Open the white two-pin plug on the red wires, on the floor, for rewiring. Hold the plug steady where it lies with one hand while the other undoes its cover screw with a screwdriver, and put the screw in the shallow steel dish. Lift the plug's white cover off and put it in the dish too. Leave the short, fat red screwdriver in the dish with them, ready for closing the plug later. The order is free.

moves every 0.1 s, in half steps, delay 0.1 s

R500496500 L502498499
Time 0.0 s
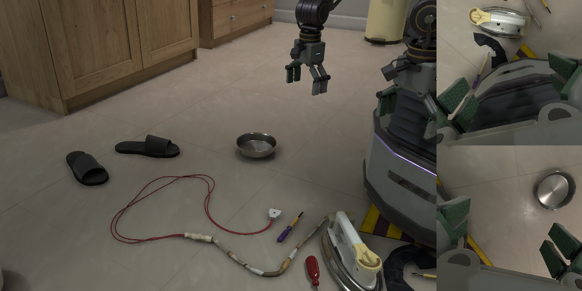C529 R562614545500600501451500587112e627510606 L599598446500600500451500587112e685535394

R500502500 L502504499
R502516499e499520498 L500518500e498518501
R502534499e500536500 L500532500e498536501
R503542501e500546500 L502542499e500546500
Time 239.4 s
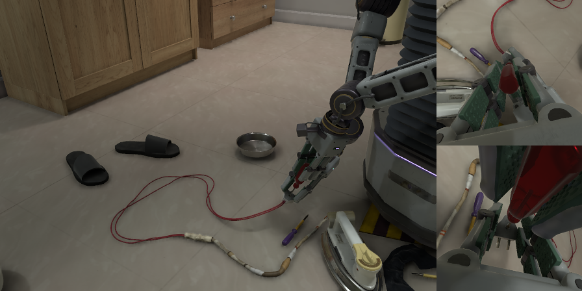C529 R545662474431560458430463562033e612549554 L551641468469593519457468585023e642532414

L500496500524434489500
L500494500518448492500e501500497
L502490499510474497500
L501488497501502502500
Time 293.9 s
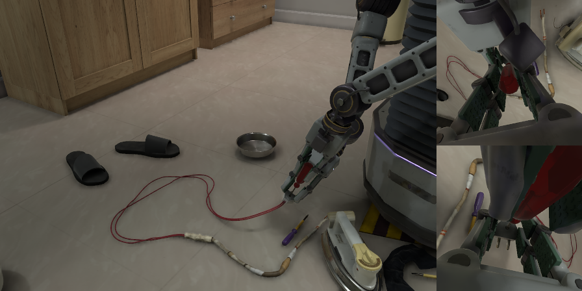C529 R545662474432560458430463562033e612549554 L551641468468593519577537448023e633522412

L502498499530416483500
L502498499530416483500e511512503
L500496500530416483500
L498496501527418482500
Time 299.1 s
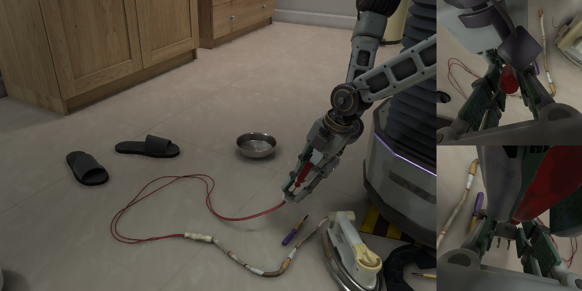C529 R545662474432560458430463562033e612549554 L552640469468593519570537439023e631520412

L498498497
hold
hold
hold
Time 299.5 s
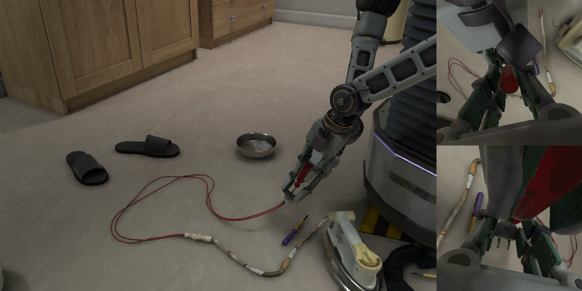C529 R545662474432560458430463562033e612549554 L552640468468593519570537439023e631520412

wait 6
L499496498
L498496497
hold
hold
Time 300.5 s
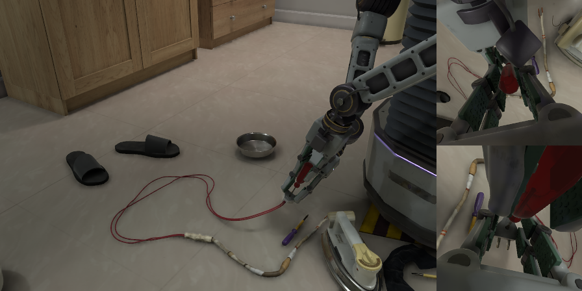C529 R545662474432560458430463562033e612549554 L552640468468593519570537439023e631520412

hold
L503496501
hold
hold
hold
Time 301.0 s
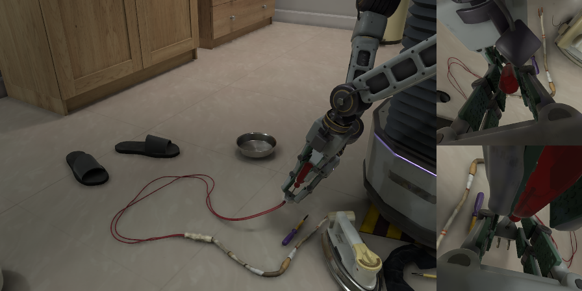C529 R545662474432560458430463562033e612549554 L552640468468593519570537439023e631520412

L501498502
L502498503
hold
hold
hold
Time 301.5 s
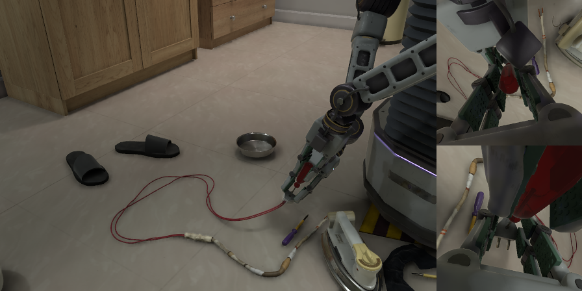C529 R545662474432560458430463562033e612549554 L552641468468593519570537439023e631520412

L503496501
hold
hold
hold
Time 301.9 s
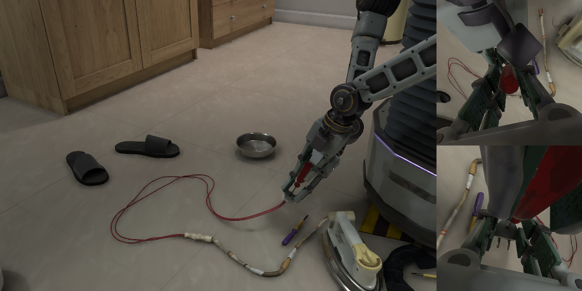C529 R545662474432560458430463562033e612549554 L552640468468593519570537439023e631520412

L503498501
hold
hold
hold
L504496502
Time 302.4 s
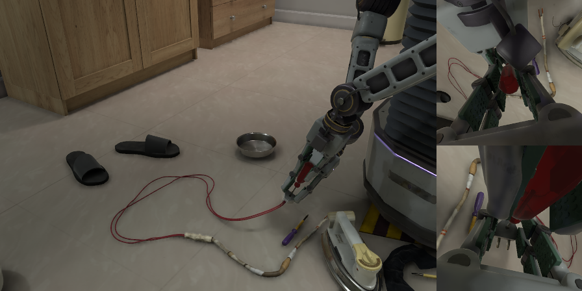C529 R545662474432560458430463562033e612549554 L552640468468593519570537439023e631520412

hold
hold
hold
L502494499
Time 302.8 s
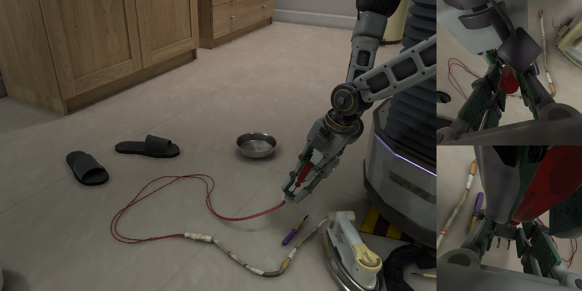C529 R545662474432560458430463562033e612549554 L552640469468593519570537439023e631520412

L502492499
L501490497
L500490496
hold
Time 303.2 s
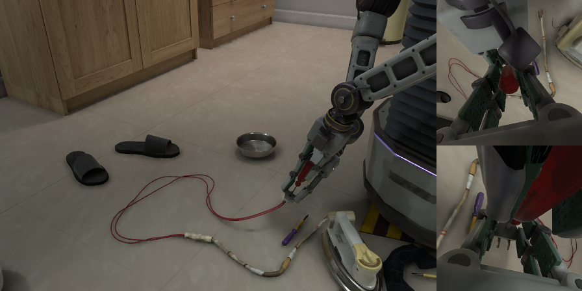C529 R545662474432560458430463562033e612549554 L552640469468593519570537439023e631520411

hold
hold
L503484498
L509470495
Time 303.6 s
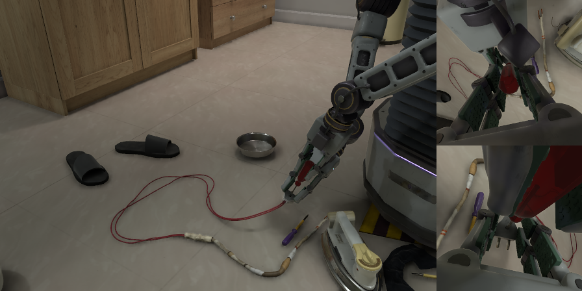C529 R545662474432560458430463562033e612549554 L552639468468593519570537439023e631520410

L515452489
L521442488502498499500
R500500504498500497500 L522444485506492499500
R501506509496502493500 L523454487511486499500
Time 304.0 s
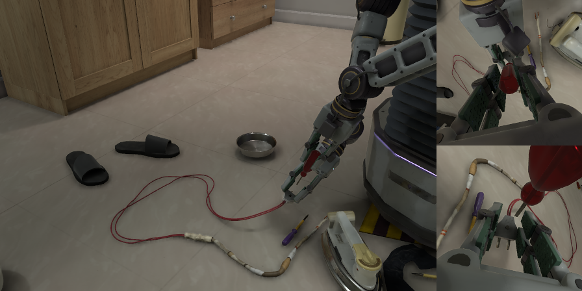C529 R545662474432560458430463562033e612549554 L555631466468593519571537440023e630514400

R498512517493502488500 L516470488514480497500
R499520522488504484500 L512482489520476495500
R497526527485504478500 L514490488523472496500
R499526526484504477500 L513492486523470496500e528510468
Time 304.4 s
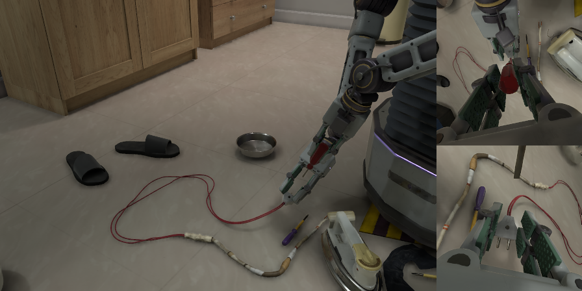C529 R545666477436563456429473565033e610548555 L559624464467591524579541454023e634513390

R497524527487504477500 L512492489521472497500
R499524526488504479500 L510490490519476496500
R497522523490504483500 L511492491519476496500
R499524519492504486500 L510490490519472496500
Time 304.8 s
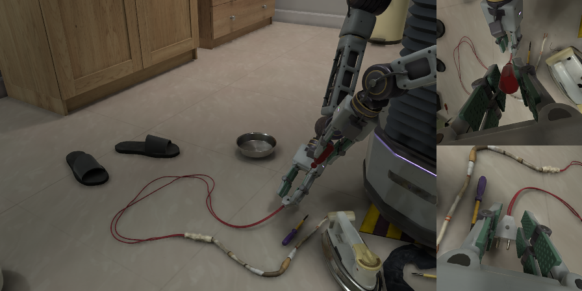C529 R545672483445568451428492569033e605547554 L561623461464588531587543479023e640515383

R500524512495502491500 L512492489521472497500
R498520504 L511490487521472497500
R496516500499502498500 L513490486523470496500
R499510498 L511490487523470496500
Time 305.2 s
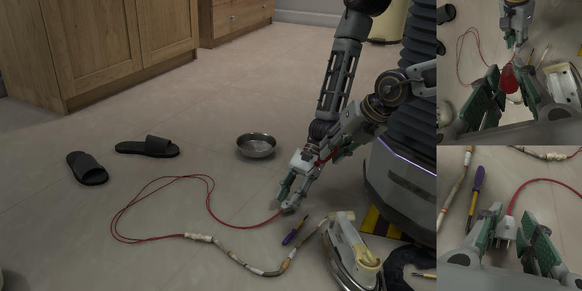C529 R545678485449569448429500570033e601546547 L563621458459583537591542507023e648519378

R500504500500500500500 L513492490521470497500
L513490490521470497500
L511490487523472496500
L510490485523472496500
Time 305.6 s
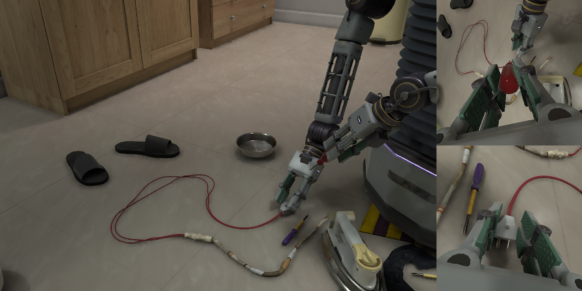C529 R544679485449569448429500570033e602547542 L566620457453579540588536531023e659525375

L512492489521470497500
L514492488521470497500
L514490488521470497500
L512490489521470497500
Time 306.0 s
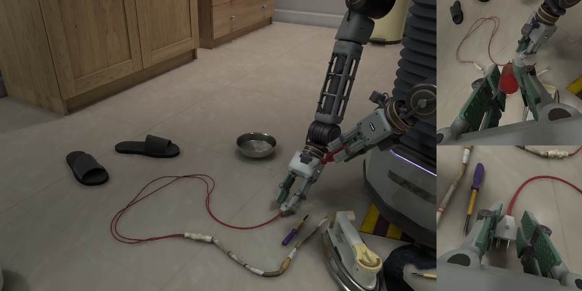C529 R544679485449569448429500570033e602547542 L568619453446573542578525558023e670530374

L511492487523472496500
L510492485523472496500
L511490487521472497500
L511490491520472498500
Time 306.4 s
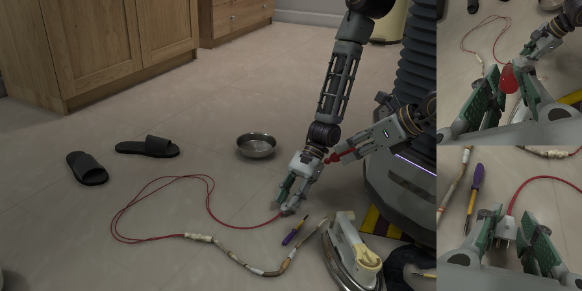C529 R544680485449569448429500570033e602547542 L571617450440568541564510576023e681535376

L510492490517476497500
L507494492512482498500
L504496495506490499500
L502498499503496501500
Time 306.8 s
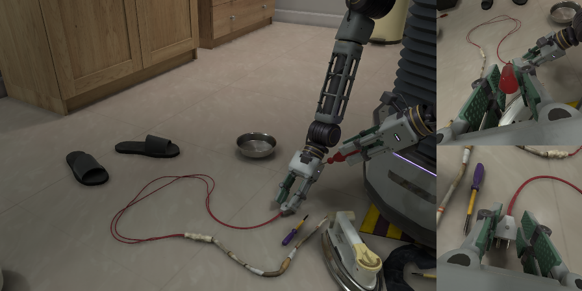C529 R544679485449569448429500570033e602547542 L572616448435565539551500586023e691539380

hold
hold
hold
R502498499
R502500499
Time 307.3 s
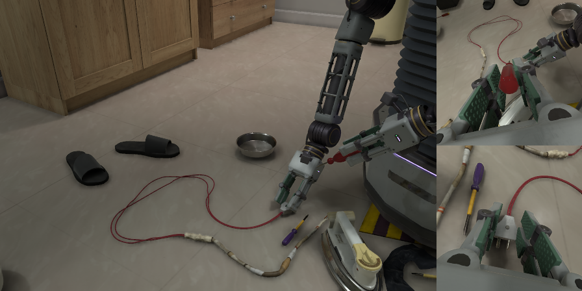C529 R544680485449569448429500570033e602547542 L573616448434565539551500586023e692540380

R500502500
R501504502
hold
R501496502
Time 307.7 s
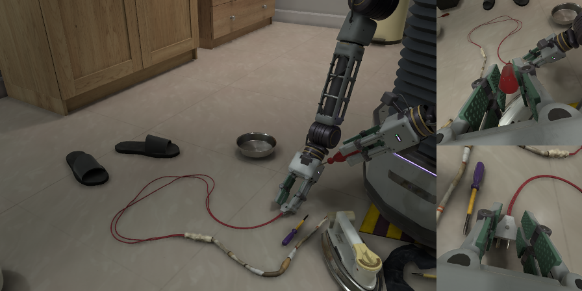C529 R545680485449569449429500570033e602547538 L573616448434564539551500586023e692540380

hold
hold
hold
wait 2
R499496498500500500513
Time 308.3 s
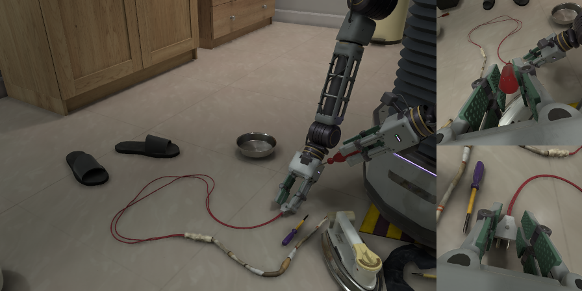C529 R545680485449569449429500570033e602547539 L573616448434565539551500586023e692540380

hold
hold
hold
hold
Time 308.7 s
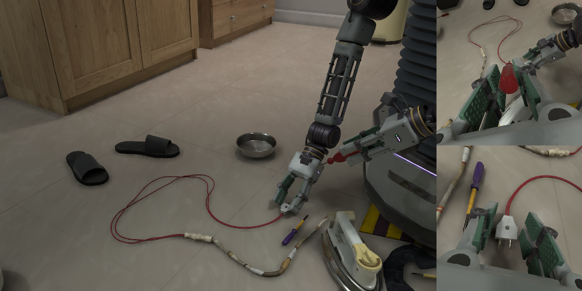C529 R544680485450569449429500570046e602547539 L573616448434565539551500586023e692540380

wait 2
R503496501
Re510504501
hold
Re512504500
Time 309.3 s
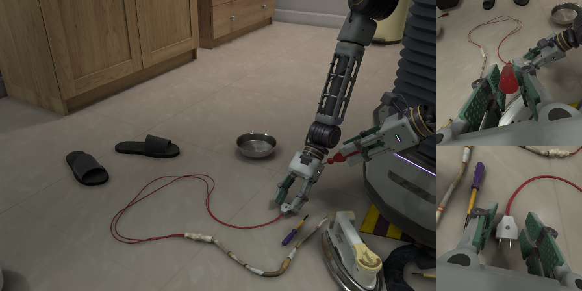C529 R545680485450569449429500570046e603547540 L573616448434565539551500586023e692540380

R499496498
hold
Re510504501
hold
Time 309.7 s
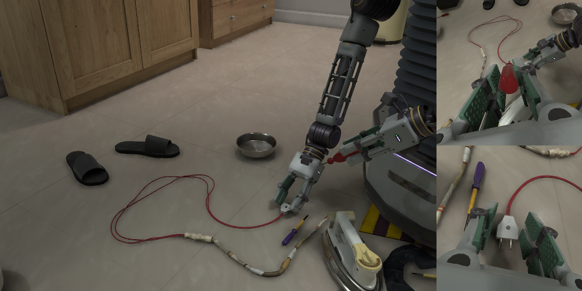C529 R545680485450569449429500570046e604548539 L573616448434565539551500586023e692540380

hold
Re510502497
R502494499
R504490500
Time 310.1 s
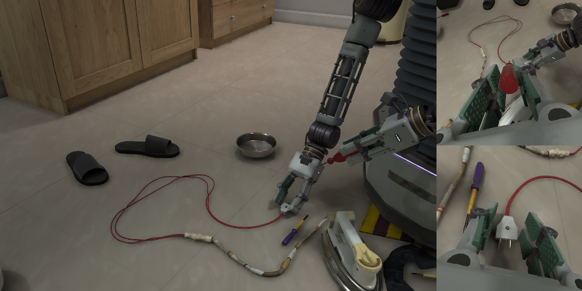C529 R545680485449569449429500570046e606548540 L573616448434565539551500586023e692540380

R503484498502500499500
R502478499502500496500
R498476497508500493500
R494480494515498487500
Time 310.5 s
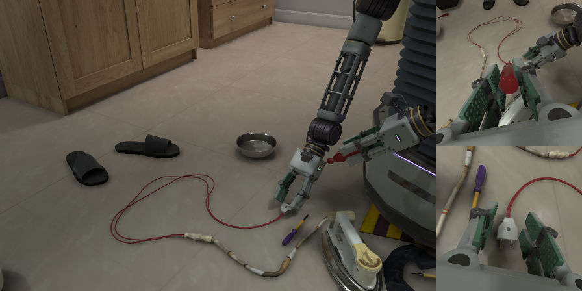C529 R545677485451571450429500570046e609549547 L573616448434565539551500586023e692540380

R493484488521498481500e531508498
R491490489524498477500e524508477
R489492493527498475500e510506465
R491494492527498475500
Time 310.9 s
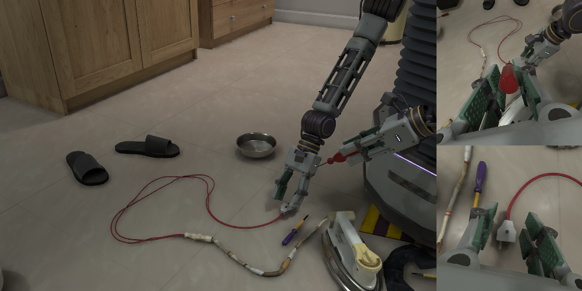C529 R543675483461583460428500569046e615550548 L573616448434565539551500586023e692540380

R492494491526498476500
R492494491526498476500
R492492493521498481500
R494494494515498487500
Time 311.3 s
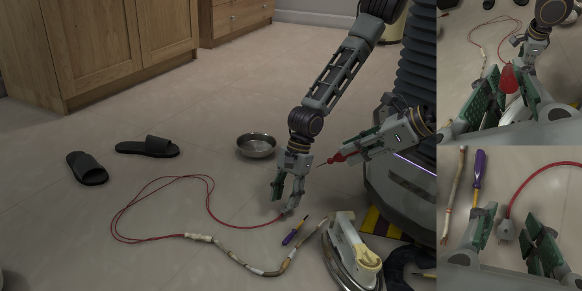C529 R541674482480595478426500568046e611550540 L573616448434565539551500586023e692540380

R499496498509500492500
hold
R500496500
hold
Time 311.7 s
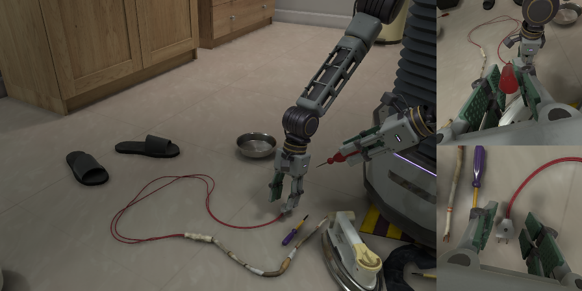C529 R541674481485597483426500568046e607549536 L573616448434565539551500586023e692540380

hold
R501502502502500499470
R500506504
R500512504
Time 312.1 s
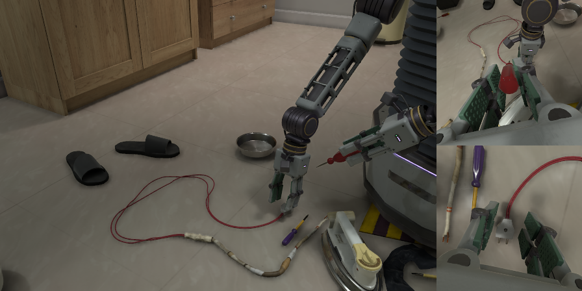C529 R541675481485598484426500568038e607548535 L573616448434565539551500586023e692540380

R502516503502500499500
R500512500
R500506500
hold
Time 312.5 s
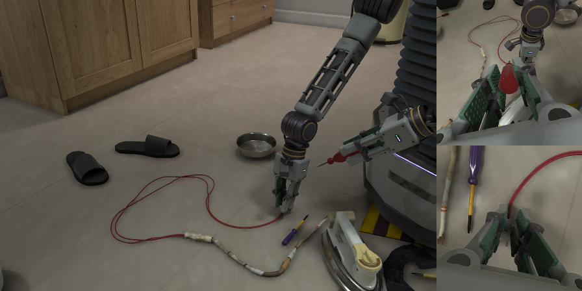C529 R541678482486598485426500567016e604547531 L573616448434565539551500586023e692540380

hold
hold
R501498502
R501502502
R500504500
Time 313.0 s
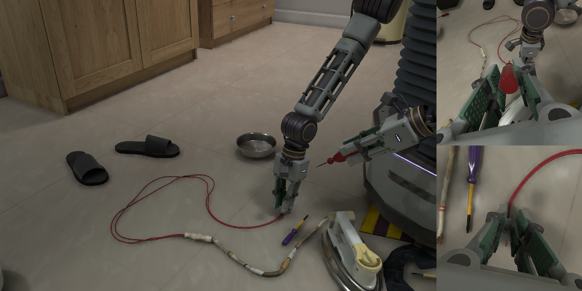C529 R541678482486598485426500568016e603547530 L573616448434565539551500586023e692540380

R500504500
R501496502
hold
hold
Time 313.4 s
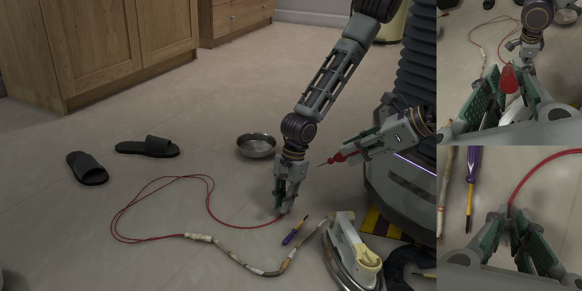C529 R541679482486598485426500568016e603546528 L573616448434565539551500586023e692540380

hold
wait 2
R501496497500500500484
hold
R500496500
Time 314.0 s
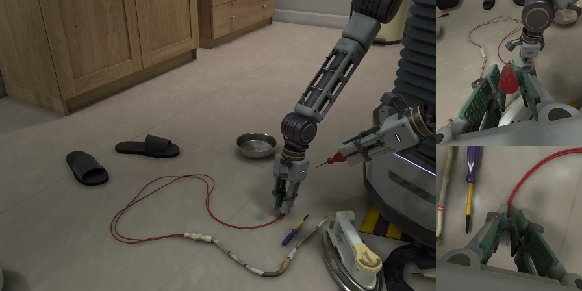C529 R541679482486598485426500568014e603547529 L573616448434565539551500586023e692540380

hold
hold
hold
hold
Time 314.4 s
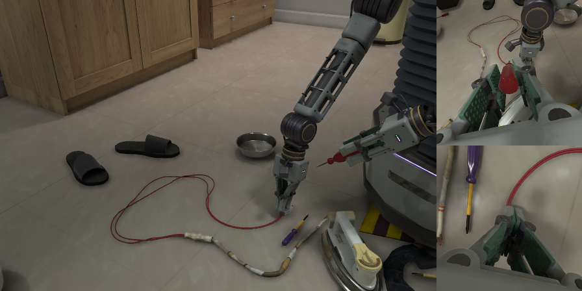C529 R541679482486598485426500568000e603546529 L573616448434565539551500586023e692540380

R500492500
R502484499
R503466501
R503452501
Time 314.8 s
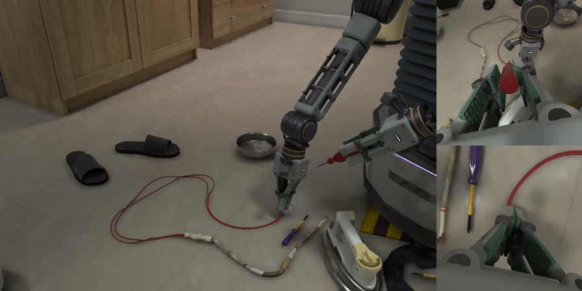C529 R541677482486598485426500568000e604547531 L573616448434565539551500586023e692540380

R501448502
R502452499
R502470499
R500488500
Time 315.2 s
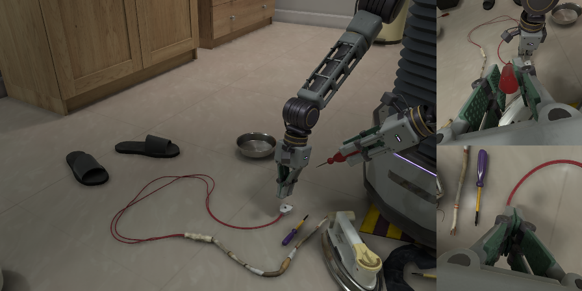C529 R541667482486598485426500568000e610550542 L573616448434565539551500586023e692540380

hold
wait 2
R499506498500500500516
R497516499
R495528499
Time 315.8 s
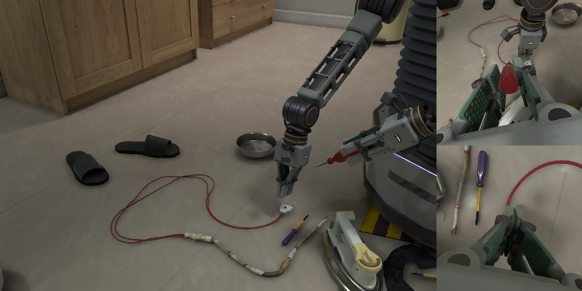C529 R541667482486598485426500568000e610549542 L573616448434565539551500586023e692540380

R495536499502500499500
R495534499
R497528499
R498518501
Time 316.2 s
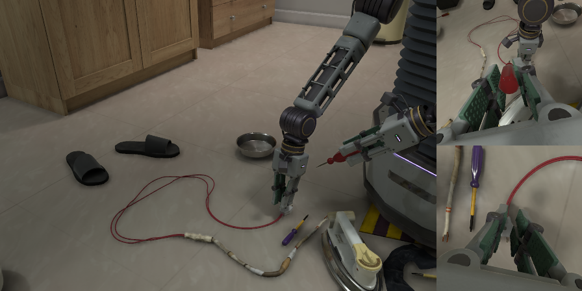C529 R540675481487598486426500568016e605548533 L573616448434565539551500586023e692540380

R498508501
R500502500
R502498499
hold
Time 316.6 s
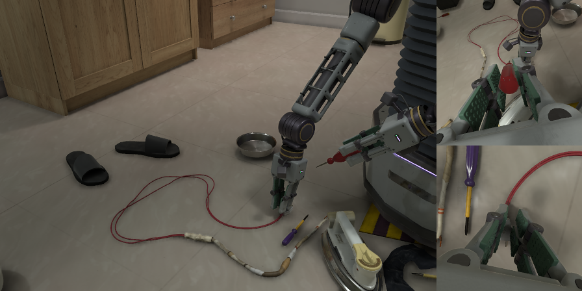C529 R540678481487598485426500568016e602546527 L573616448434565539551500586023e692540380

hold
hold
R501500502
R501502502
R500502500
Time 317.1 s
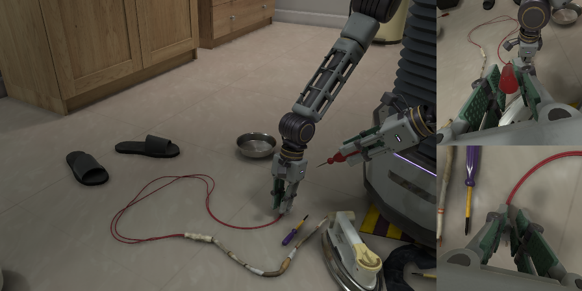C529 R540678481487598486426500568016e601546527 L573616448434565539551500586023e692540380

R498502501
R501496502
hold
hold
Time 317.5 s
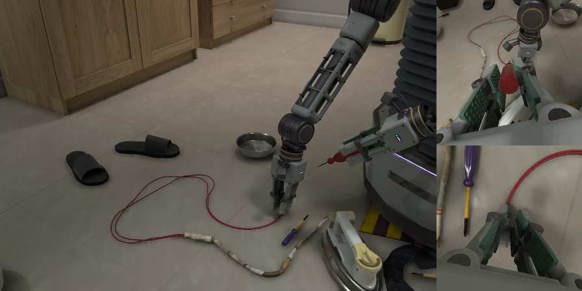C529 R540679481487598486426500568016e600545526 L573616448434565539551500586023e692540380

hold
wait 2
R499494498
R500492496
R500494496
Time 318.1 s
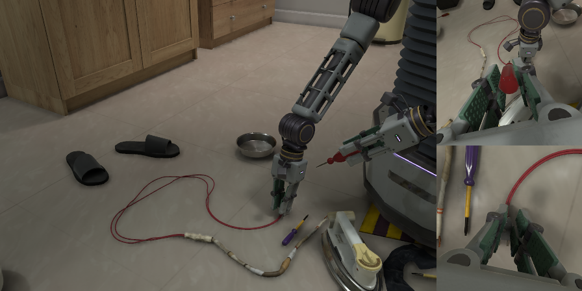C529 R540679481487598486426500568016e601545526 L573616448434565539551500586023e692540380

R500498496
hold
R500500500
hold
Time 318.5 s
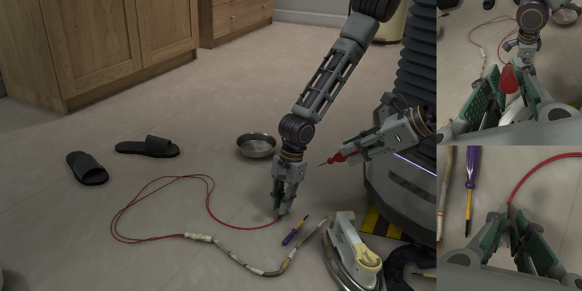C529 R540679480487598486426500568016e600545525 L573616448434565539551500586023e692540380

hold
hold
R502498499500498500492
R502498499500498500492
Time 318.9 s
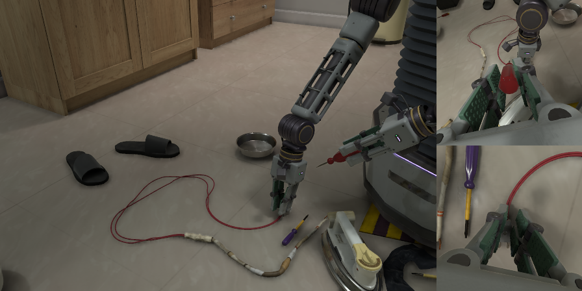C529 R540679480487598486426500568016e600545524 L573616448434565539551500586023e692540380

R503498501500500500492
R500496500500500500494
hold
hold
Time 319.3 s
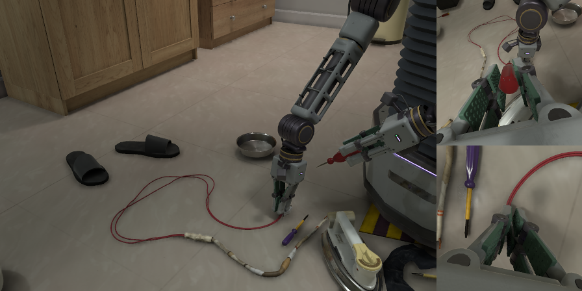C529 R540679480487598486426500567005e599544524 L573616448434565539551500586023e692540380

hold
hold
R503492501
R503488501
R500486500
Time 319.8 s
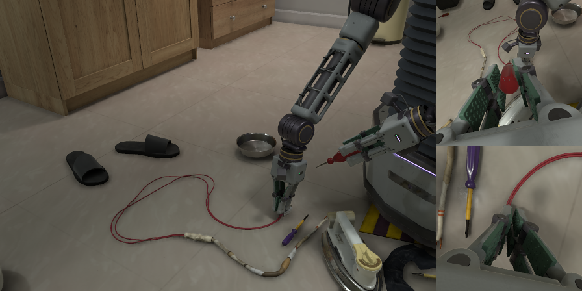C529 R540679480487598486426500567004e600545524 L573616448434565539551500586023e692540380

R500482500
R502472499
R504464500
R502462499
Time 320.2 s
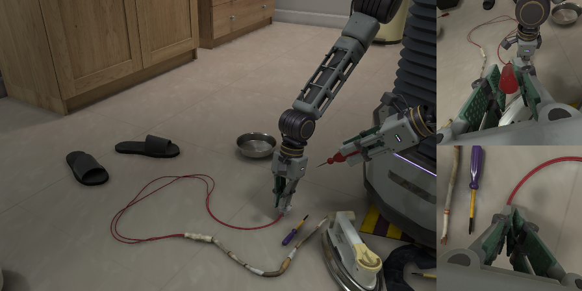C529 R540674480487598486426500567004e604547531 L573616448434565539551500586023e692540380

R500466500
R500480500
hold
hold
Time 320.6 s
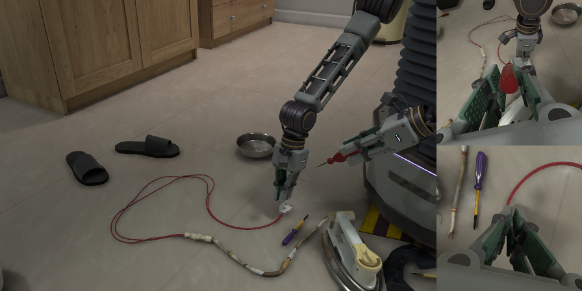C529 R540669480487598486426500567004e607549538 L573616448434565539551500586023e692540380

R499494514498506501500
R497490532498512501500
R494486559500522500500
R492480578500530500500
